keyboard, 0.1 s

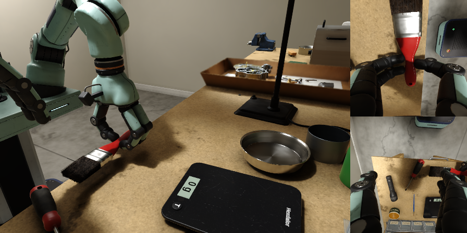R -284 156 291, 0 100 0, 50 0 87, 152, tips 0 -92 177, 15 90 178, -15 90 178. L -135 301 501, 3 100 -1, -88 3 48, 18, tips 0 23 158, 15 -17 159, -15 -19 160. Camera 337, -1 42 91, 100 2 0

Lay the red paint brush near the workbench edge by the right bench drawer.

L> a1 f6 x15
